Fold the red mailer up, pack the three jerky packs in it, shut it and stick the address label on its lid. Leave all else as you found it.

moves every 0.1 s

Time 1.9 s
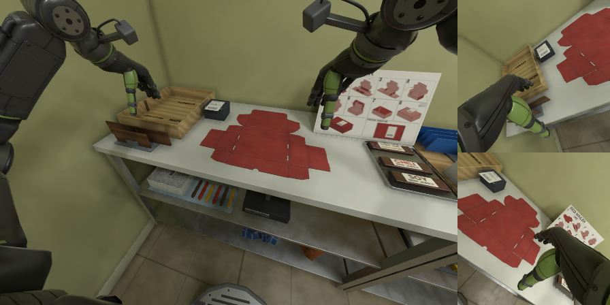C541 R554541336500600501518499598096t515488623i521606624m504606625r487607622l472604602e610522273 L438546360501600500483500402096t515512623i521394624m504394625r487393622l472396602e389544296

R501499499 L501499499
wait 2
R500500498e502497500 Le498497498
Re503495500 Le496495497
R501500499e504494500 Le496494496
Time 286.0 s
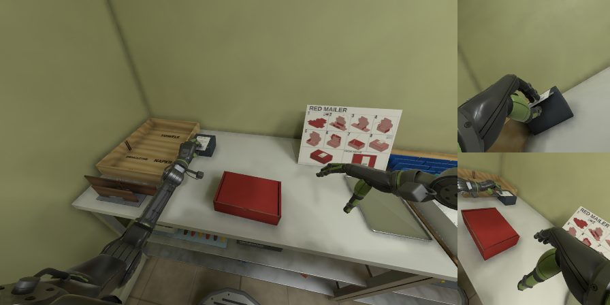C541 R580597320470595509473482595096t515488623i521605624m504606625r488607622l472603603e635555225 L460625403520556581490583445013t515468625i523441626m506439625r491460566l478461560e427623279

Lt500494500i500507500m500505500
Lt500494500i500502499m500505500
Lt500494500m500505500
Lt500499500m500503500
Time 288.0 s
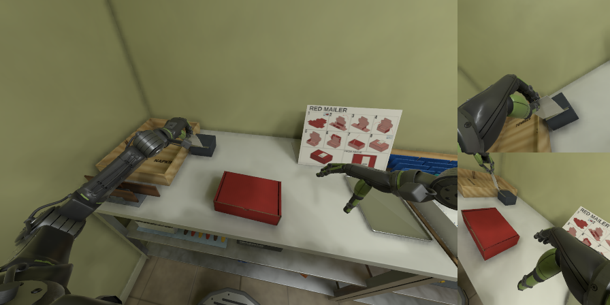C541 R580597320470595509473483595096t515488623i521605624m504606625r488607622l472603603e635555225 L457591384514583553486555418000t515458624i524448625m506446625r490459557l478459551e396595288

L497489480490501502500
hold
L499499499499500500500r499498499
hold
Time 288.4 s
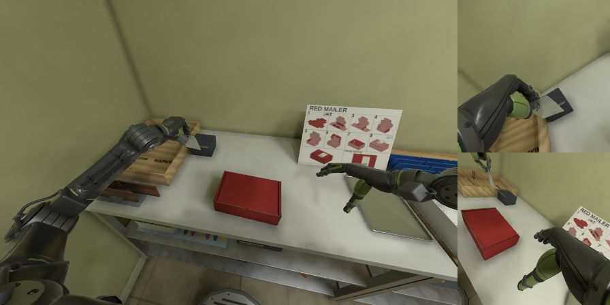C541 R580597320470595509473483595096t515488623i521605624m504606625r488607622l472603603e635555225 L456590381514587548485550415000t515458624i524448625m506446625r490458556l478458551e393591289

hold
hold
hold
hold
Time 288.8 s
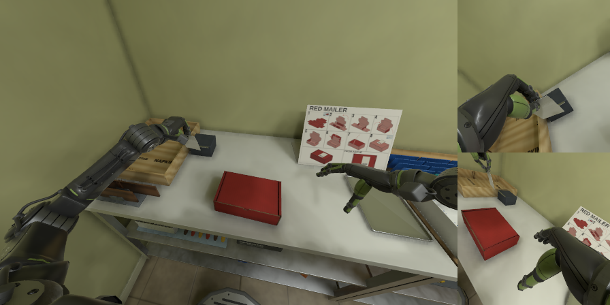C541 R580597320470595509473482595096t515488623i521605624m504606625r488607622l472603603e635555225 L456590380514587548485550415000t515458624i524448625m506446625r490457556l478458551e393591289

hold
hold
L499498499
hold
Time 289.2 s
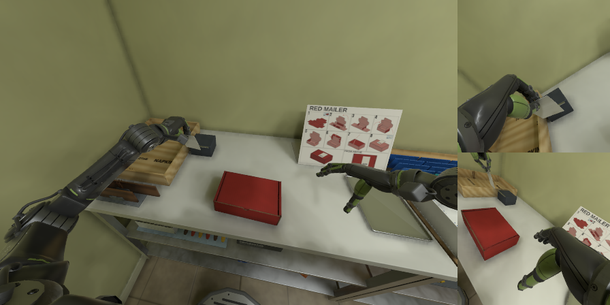C541 R580597320470595509473483595096t515488623i521605624m504606625r488607622l472603603e635555225 L456590381514587548485550415000t515458624i524448625m506446625r490457556l478458551e393591289

hold
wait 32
Lt502490496i497508497m500506497
hold
hold
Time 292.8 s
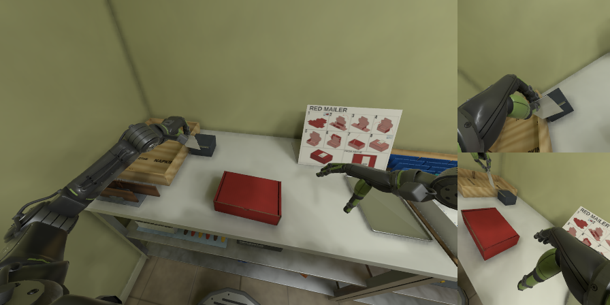C541 R580597320470595509473483595096t515488623i521605624m504606625r488607622l472603603e635555225 L456590380514587548485550415000t515459624i523449626m507447624r490457556l478458551e393591289

hold
hold
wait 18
Li499507497
hold
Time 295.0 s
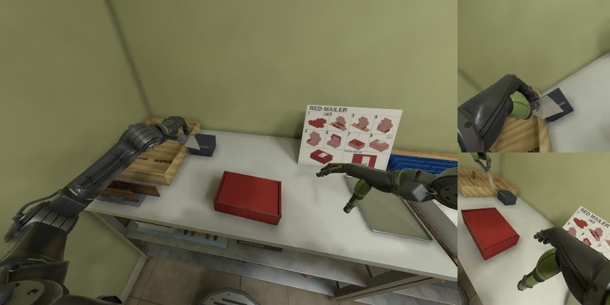C541 R580597320470595509473483595096t515488623i521605624m504606625r488607622l472603603e635555225 L456590380514587548485550415000t515459624i524449625m507447624r490457556l478458551e393591289

hold
hold
hold
hold
R492503504500492495500 L521500485503501499500
